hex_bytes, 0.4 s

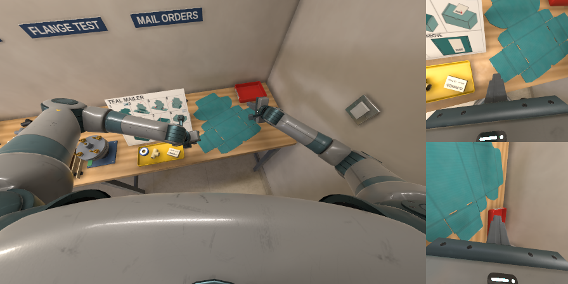R 221 667 601, -22 56 80, -4 -82 57, 0. L -105 715 366, 16 92 35, 97 -22 14, 0. Base. Head 1 63. Camera 832, 0 89 45, 100 0 0

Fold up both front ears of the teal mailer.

58F6798BBB86533CA1FEF72C8E38F29856AA530FFF800800800800800
